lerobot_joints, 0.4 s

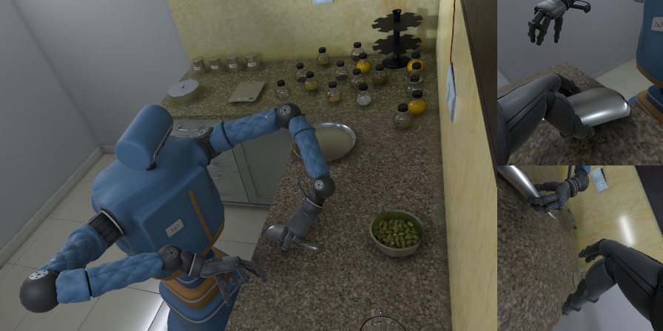R joints 137 44 -125 126 -138 35 -135, 557 -110 1011, 58 -5 -81, 42 87 24, 96, tips 17 -10 123, 29 104 124, 6 104 125, -13 40 66. L joints -63 138 52 89 161 -57 -64, 486 157 896, -40 -17 -90, -15 98 -12, 59, tips 16 -6 124, 27 -83 125, 6 -80 124, -13 -42 57. Torso joints 269. Camera 1104 -411 1900, -61 49 -62, 74 63 -23
{"right_j1.pos": 136.7, "right_j2.pos": 43.8, "right_j3.pos": -125.0, "right_j4.pos": 126.1, "right_j5.pos": -138.1, "right_j6.pos": 34.7, "right_j7.pos": -135.5, "right_grip.pos": 100, "right_thumb_x.pos": 16.5, "right_thumb_y.pos": -10.4, "right_thumb_z.pos": 122.6, "right_index_x.pos": 28.8, "right_index_y.pos": 103.7, "right_index_z.pos": 124.3, "right_middle_x.pos": 5.6, "right_middle_y.pos": 104.2, "right_middle_z.pos": 124.9, "right_ring_x.pos": -13.1, "right_ring_y.pos": 40.0, "right_ring_z.pos": 66.3, "left_j1.pos": -63.1, "left_j2.pos": 138.3, "left_j3.pos": 52.5, "left_j4.pos": 89.3, "left_j5.pos": 161.4, "left_j6.pos": -57.4, "left_j7.pos": -63.6, "left_grip.pos": 62, "left_thumb_x.pos": 16.1, "left_thumb_y.pos": -5.8, "left_thumb_z.pos": 124.1, "left_index_x.pos": 26.9, "left_index_y.pos": -83.4, "left_index_z.pos": 124.9, "left_middle_x.pos": 5.6, "left_middle_y.pos": -79.9, "left_middle_z.pos": 124.3, "left_ring_x.pos": -13.5, "left_ring_y.pos": -42.0, "left_ring_z.pos": 57.2, "t1.pos": 268.5}

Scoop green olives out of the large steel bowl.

{"right_j1.pos": 136.7, "right_j2.pos": 43.8, "right_j3.pos": -125.0, "right_j4.pos": 126.1, "right_j5.pos": -138.1, "right_j6.pos": 34.7, "right_j7.pos": -135.5, "right_grip.pos": 100, "right_thumb_x.pos": 16.6, "right_thumb_y.pos": -10.5, "right_thumb_z.pos": 122.9, "right_index_x.pos": 28.5, "right_index_y.pos": 103.6, "right_index_z.pos": 124.3, "right_middle_x.pos": 5.6, "right_middle_y.pos": 104.4, "right_middle_z.pos": 124.9, "right_ring_x.pos": -13.6, "right_ring_y.pos": 40.0, "right_ring_z.pos": 66.7, "left_j1.pos": -54.1, "left_j2.pos": 126.6, "left_j3.pos": 52.3, "left_j4.pos": 102.4, "left_j5.pos": 156.2, "left_j6.pos": -49.4, "left_j7.pos": -63.1, "left_grip.pos": 46, "left_thumb_x.pos": 18.6, "left_thumb_y.pos": -38.5, "left_thumb_z.pos": 120.8, "left_index_x.pos": 24.9, "left_index_y.pos": -62.1, "left_index_z.pos": 122.0, "left_middle_x.pos": 5.6, "left_middle_y.pos": -62.3, "left_middle_z.pos": 119.4, "left_ring_x.pos": -13.2, "left_ring_y.pos": -41.2, "left_ring_z.pos": 57.6, "t1.pos": 268.5}
